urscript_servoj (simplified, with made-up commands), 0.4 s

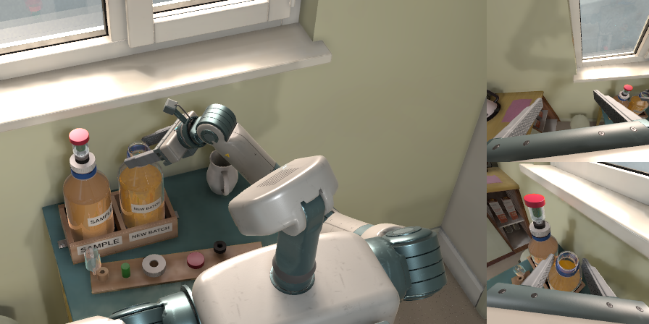R joints 45 4 -34 103 -147 86 5, 709 77 264, 54 53 -66, 70 -71 0, 70. L joints 28 100 19 126 87 -85 -137, 478 518 625, 79 15 -59, 15 -99 -5, 128. Torso joints 706. Base. Camera -583 375 1598, 64 -28 -72, -36 -93 5
right: servoj([0.7865, 0.0732, -0.5947, 1.7984, -2.5732, 1.4973, 0.0890])
right: rq_move(116)
left: servoj([0.4951, 1.7507, 0.3287, 2.1926, 1.5153, -1.4827, -2.3947])
left: rq_move(0)
set_torso([0.706])
set_base([0.000, 0.000, 0.0000])

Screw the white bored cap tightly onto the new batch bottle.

right: servoj([0.8695, 0.1284, -0.6309, 1.8433, -2.4699, 1.5871, -0.0298])
set_base([0.000, 0.000, 0.0003])
